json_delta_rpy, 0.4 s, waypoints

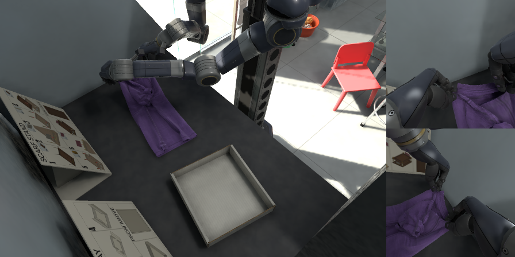R 359 -220 882, 18 -5 -98, 57 -81 15, 0, tips 15 39 125, 21 51 126, 4 51 126, -13 47 122, -28 49 109. L 483 -241 888, -16 -22 -96, -17 97 -19, 0, tips 15 -39 124, 22 -52 126, 6 -49 125, -13 -47 121, -28 -49 110. Base. Camera 772 646 1738, -34 -47 -82, -77 64 -4

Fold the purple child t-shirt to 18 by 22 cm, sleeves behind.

{"right": {"position": {"x": 0.0, "y": -0.3, "z": -0.2}, "thumb": {"thumb_x": 2.4, "thumb_y": 18.7, "thumb_z": -7.6}, "index": {"index_x": -1.2, "index_y": -9.8, "index_z": -4.4}, "middle": {"middle_x": 0.5, "middle_y": -5.4, "middle_z": -2.5}, "ring": {"ring_x": 0.0, "ring_y": 0.7, "ring_z": 0.0}, "little": {"little_x": 0.1, "little_y": 0.8, "little_z": 0.0}}, "left": {"position": {"x": 0.2, "y": -0.4, "z": -0.2}, "thumb": {"thumb_x": 4.5, "thumb_y": -36.4, "thumb_z": -20.0}, "index": {"index_x": -2.6, "index_y": 21.8, "index_z": -10.5}, "middle": {"middle_x": -0.9, "middle_y": 10.2, "middle_z": -5.9}, "ring": {"ring_x": 0.0, "ring_y": 0.1, "ring_z": 0.0}, "little": {"little_x": 0.1, "little_y": 0.0, "little_z": 0.0}}, "base": {"forward": 2.4, "left": 48.1, "turn_left": 0.0}}
